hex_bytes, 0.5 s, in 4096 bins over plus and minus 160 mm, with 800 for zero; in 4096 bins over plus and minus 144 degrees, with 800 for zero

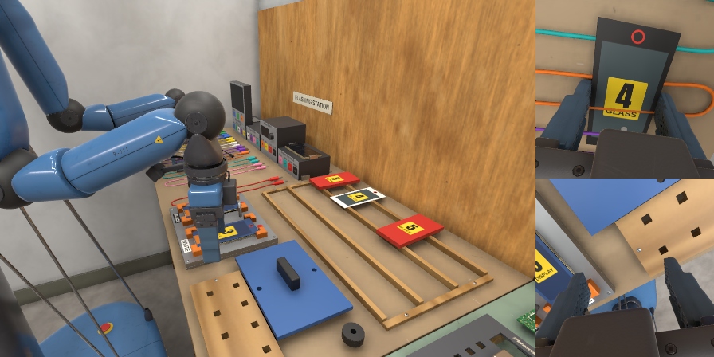R -103 328 454, 0 100 0, 4 0 -100, 76. L -314 405 1043, 1 100 -3, -95 0 -32, 65. Base. Camera 405, -1 42 91, 100 2 0

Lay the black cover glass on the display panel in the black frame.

80080080080080080030597D7DF6B28028017975BF800800800
